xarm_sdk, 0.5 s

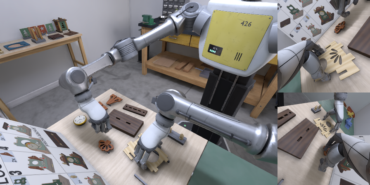R 723 -163 52, 15 -9 -98, -30 95 -13, 19, tips 16 26 122, 17 75 123, 7 47 80, -11 43 71. L 616 40 18, -3 7 -100, -100 -4 3, 80, tips 11 -3 134, 25 -99 136, 6 -100 135, -11 -100 131. Base. Camera 817 249 539, -47 -63 -61, -79 62 -2
right.set_servo_cartesian([723.3, -162.9, 52.3, -172.3, 6.8, -161.7])
right.set_gripper_position(156)
right.move_thumb(15.6, 26.0, 122.3)
right.move_index(17.4, 75.5, 123.3)
right.move_middle(6.8, 47.0, 80.1)
right.move_ring(-10.6, 42.9, 71.4)
left.set_servo_cartesian([615.8, 40.4, 17.6, 178.2, 4.0, -87.8])
left.set_gripper_position(657)
left.move_thumb(10.8, -3.4, 134.0)
left.move_index(25.2, -99.3, 135.5)
left.move_middle(6.5, -100.2, 135.4)
left.move_ring(-11.3, -100.1, 131.0)
base.move(0.0, 0.0, 0.0)

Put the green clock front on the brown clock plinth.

right.set_servo_cartesian([693.6, -164.9, 69.2, -170.5, 6.2, -147.8])
right.set_gripper_position(157)
right.move_thumb(15.5, 25.9, 122.3)
right.move_index(17.3, 75.6, 123.3)
right.move_middle(6.8, 47.0, 79.9)
right.move_ring(-10.6, 42.9, 71.5)
left.set_servo_cartesian([610.9, 36.7, 34.2, 174.9, 2.4, -82.7])
left.set_gripper_position(535)
left.move_thumb(11.6, -24.1, 133.6)
left.move_index(24.7, -88.1, 136.2)
left.move_middle(6.4, -96.2, 135.4)
left.move_ring(-11.3, -96.7, 131.1)
base.move(0.1, 0.1, 0.0)
